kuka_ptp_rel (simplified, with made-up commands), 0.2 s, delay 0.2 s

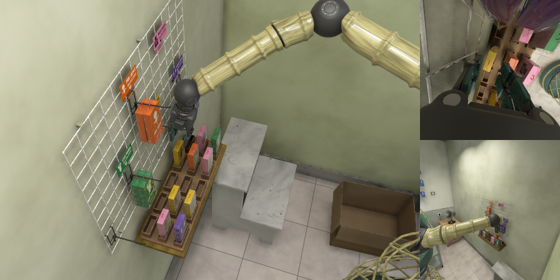R joints 103 41 51 73 103 57 -49, 925 -401 191, 16 -3 -99, -96 23 -16, 38. Torso joints 781. Base. Camera 740 496 1301, 5 -62 -78, -100 -8 0

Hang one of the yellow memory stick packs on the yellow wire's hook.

PTP_REL {A1 -2.22, A2 -1.23, A3 0.10, A4 -2.22, A5 1.14, A6 0.59, A7 -1.21}
GRIP(32.0)
